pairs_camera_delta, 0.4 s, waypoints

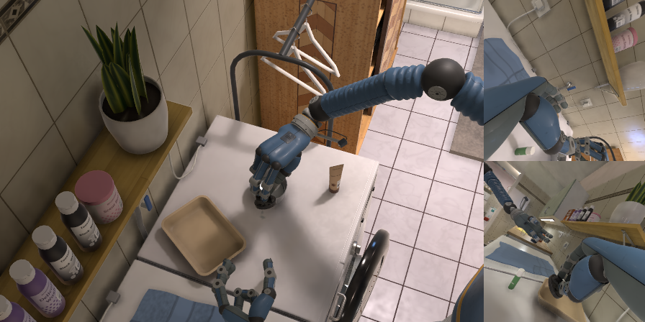R 74 96 1799, -37 82 45, -63 13 -76, 4, tips 26 62 196, 41 93 199, 11 91 198, -19 69 90. L 16 291 1560, 10 -83 54, 92 -13 -36, 87, tips 27 -18 198, 42 -131 200, 11 -131 200, -18 -65 106. Camera 1728, -7 -57 -82

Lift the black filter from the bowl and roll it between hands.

R: position x=-4 y=+31 z=-65 rotation rx=-15.5 ry=-9.1 rz=+1.1 grip=-4 thumb thumb_x=+1 thumb_y=+8 thumb_z=-2 index index_x=-1 index_y=-6 index_z=-2 middle middle_x=+0 middle_y=-2 middle_z=-1 ring ring_x=+0 ring_y=+0 ring_z=+0 | L: position x=+9 y=-2 z=+16 rotation rx=+6.1 ry=+0.7 rz=+5.3 grip=+1 thumb thumb_x=+0 thumb_y=+0 thumb_z=+0 index index_x=+0 index_y=-1 index_z=+0 middle middle_x=+0 middle_y=-1 middle_z=+0 ring ring_x=+0 ring_y=+0 ring_z=+1
